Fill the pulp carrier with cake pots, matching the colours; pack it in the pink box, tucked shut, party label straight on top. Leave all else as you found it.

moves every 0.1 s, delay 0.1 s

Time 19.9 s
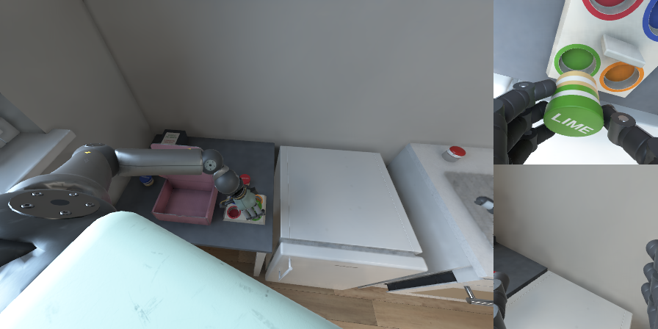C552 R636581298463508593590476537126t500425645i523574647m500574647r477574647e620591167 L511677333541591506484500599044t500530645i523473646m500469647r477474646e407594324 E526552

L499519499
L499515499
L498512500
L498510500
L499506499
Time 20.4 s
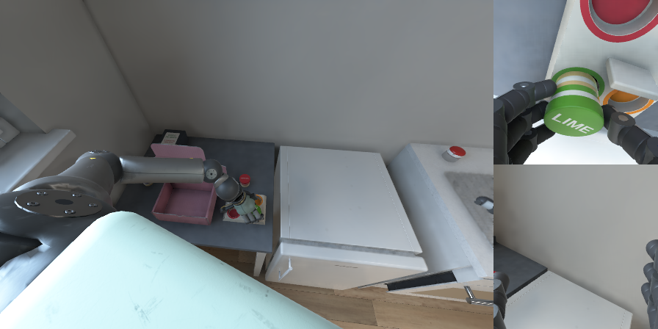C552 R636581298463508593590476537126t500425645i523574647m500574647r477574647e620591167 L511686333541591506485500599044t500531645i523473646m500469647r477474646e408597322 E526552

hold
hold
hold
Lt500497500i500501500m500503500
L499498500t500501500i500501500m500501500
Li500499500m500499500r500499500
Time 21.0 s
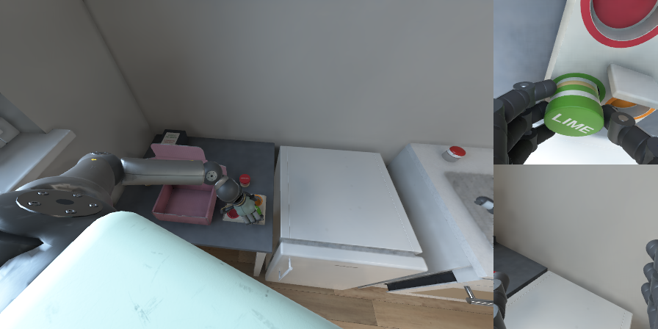C552 R636581298463508593590476537126t500425645i523574647m500574647r477574647e620591167 L511687333541591506485500599045t500531645i523473646m500469647r477474646e408597322 E526552

L499498500i500499500
L499498499t500501500i500498500m500499500r500498500
L499496499t500501500i500498500m500499500r500498500
L499485499t500505500i500495500m500495500r500494500
L500473500502502501500t500510499i500491500m500490499r500490500
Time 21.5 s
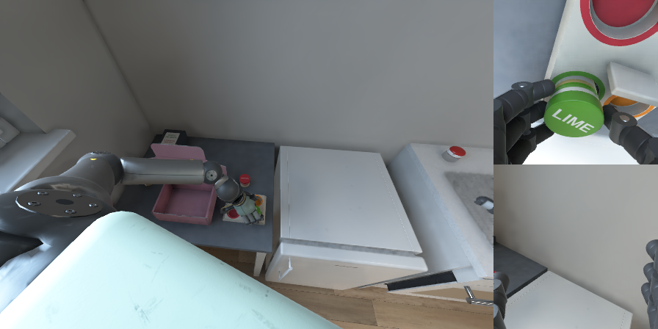C552 R636581298463508593590476537126t500425645i523574647m500574647r477574647e620591167 L511685332541591506485500599048t500533645i523471646m500467647r477472646e408596323 E526552

L500468502507511506500t500514499i500487500m500488499r500487500
L502469506512520511500t500510500m500491500r500488501
L504474513514526515500t500505500m500497500
L504477520515530517500
L503480526514531518500e541477530
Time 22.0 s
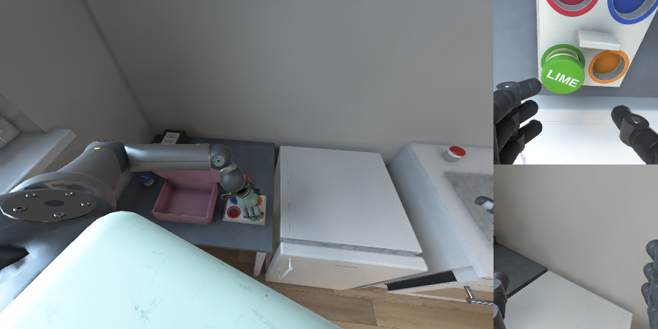C552 R636581298463508593590476537126t500425645i523574647m500574647r477574647e620591167 L512670337529595513517482597071t500545645i523458646m500456647r477458647e419591333 E526552

L501483529513531518500m500501500e542462533
L497486532512532519500e539453531
L492490532511533520500e536452525
L488495534511532519500e529462516
L485501535510532519500e520477509
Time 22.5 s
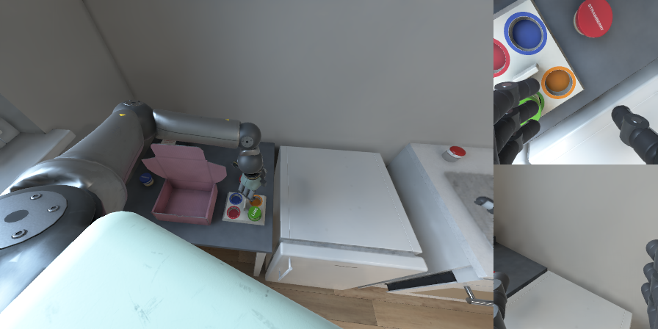C552 R636581297463508593590476537126t500425645i523574647m500574647r477574647e620591167 L510663354506597525575479563070t500544645i523458646m500456646r477457647e437569346 E526552

L482508532509532518500
L482514527509530516500
L486517519508524512500
L491516510506517508500
L495510503504509504500
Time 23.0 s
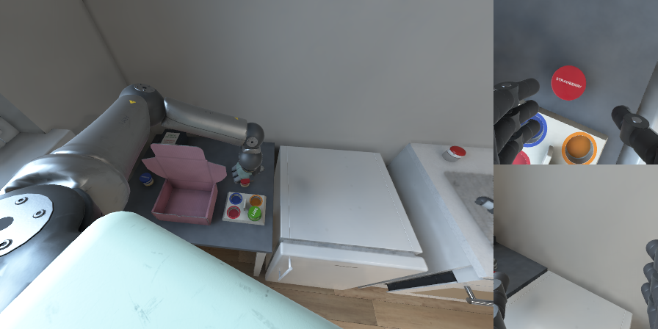C552 R636580297463508593590476537126t500425645i523574647m500574647r477574647e620591167 L503669369496592540599498515070t500544645i523458646m500456646r477457647e441568347 E526552

hold
hold
L499499500500500500500
hold
L498501500t500498500i500501500m500502500r500501499
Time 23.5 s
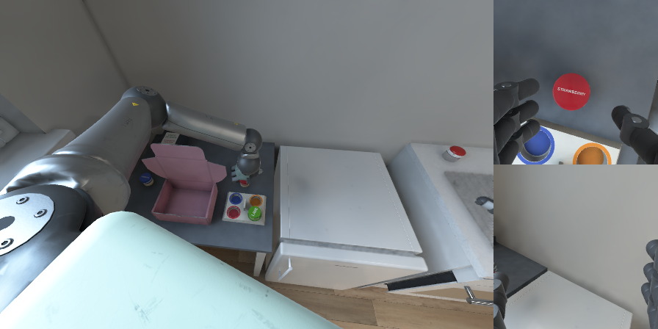C552 R636581297463508593590476537126t500425645i523574647m500574647r477574647e620591167 L502671370496590542600500509070t500544645i523458646m500456646r477457647e441568347 E526552

L496511503m500501500r500501500
L495521506t500494500i500503500m500503500r500503500
L495527507t500499500i500501500m500501500r500501500
L496528507m500501500
L497526506
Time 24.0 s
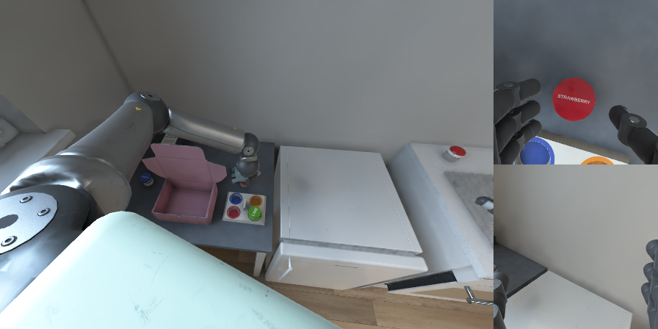C552 R636581297463508593590476537126t500425645i523574647m500574647r477574647e620591167 L501680372496591542600500510065t500541645i523459646m500458646r477459647e441574345 E526552

L498521504
L498511502
hold
hold
hold
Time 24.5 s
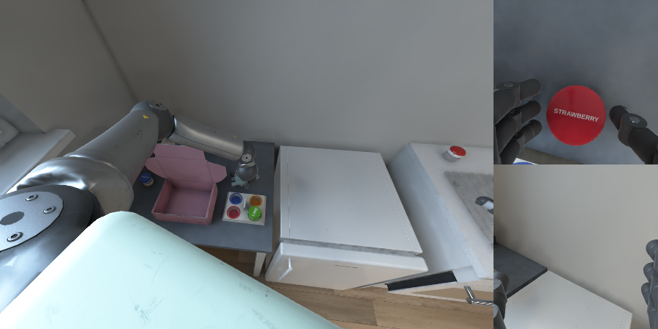C552 R636581297463508593590476537126t500425645i523574647m500574647r477574647e620591167 L500688374496591542600500509066t500542645i523459646m500458646r477459647e442576345 E526552

Lt500497500i500504500m500504500r500504500
Lt500493500i500507500m500507500r500507500
Lt500490500i500510500m500510500r500510500
Lt500488500i500512500m500511500r500511500
Lt500498500i500501500m500501500r500501500
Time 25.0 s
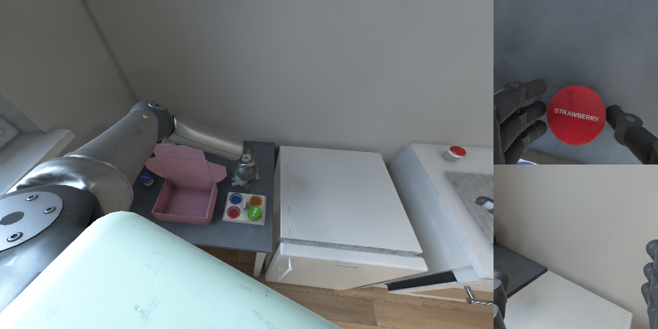C552 R636581297463508593590476537126t500425645i523574647m500574647r477574647e620591167 L500688374496591542600500509050t500535645i523468646m500467647r477468647e442576345 E526552

Lt500495499i500502500m500502500r500502500
Lt500495498i500501499m500503499r500502499
Lt500494499i500502500
Lt500494499i500503500m500505499r500504499
Lm500506499
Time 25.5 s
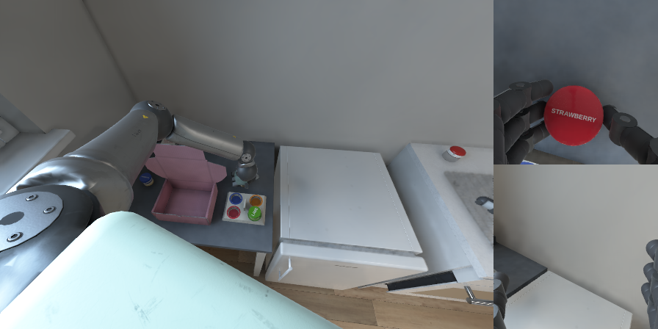C552 R636581297463508593590476537126t500425645i523574647m500574647r477574647e620591167 L500688374496591542600500509047t500531644i523471646m500467646r477472646e442576345 E526552

Li500503500r500502500
Lt500495499m500507499
Lr500501500
L500493498r500501500
L500481495
L503471488500502500500
L508466477500505500500
